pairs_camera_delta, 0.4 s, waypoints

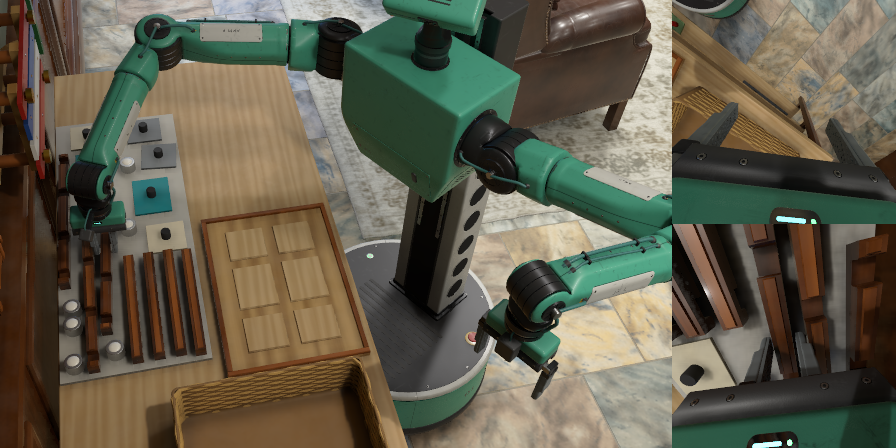R -512 52 1797, -5 67 74, -98 11 -17, 29. L 286 238 1341, -5 67 74, 69 55 -46, 110. Base. Camera 2195, 5 -67 -74

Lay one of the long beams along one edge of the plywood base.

R: position x=+0 y=+2 z=+2 rotation rx=-0.1 ry=+0.0 rz=+0.0 | L: position x=+0 y=+0 z=+0 rotation rx=-0.1 ry=+0.0 rz=+0.0 | base forward=+0 left=+0 turn_left=+0.0
